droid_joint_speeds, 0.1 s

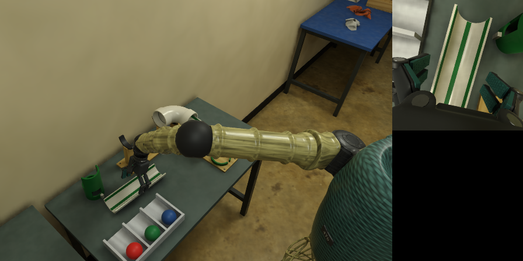R joints 106 1 -42 88 -92 53 59, 785 -532 63, 26 19 -95, 58 -81 0, 112. Torso joints 744. Base. Camera 733 379 1262, -17 -70 -69, -98 20 5

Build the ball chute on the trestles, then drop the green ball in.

[-0.10, 0.02, 0.05, -0.09, 0.04, -0.05, 0.01, 0.00, 0.000, 0.000, 0.000, 0.00]
